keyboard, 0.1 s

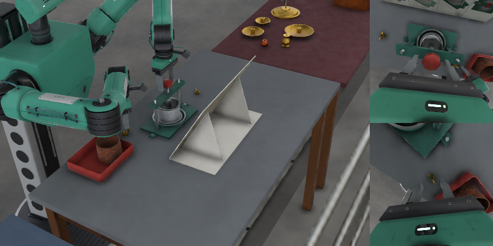R -289 1148 1586, 0 100 -1, 36 -1 -93, 46. L -119 1032 1671, 0 100 0, -52 -1 -85, 68. Camera 1212, -3 59 81, 100 5 0

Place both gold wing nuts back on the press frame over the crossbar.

L> d3 r14 w4 e1
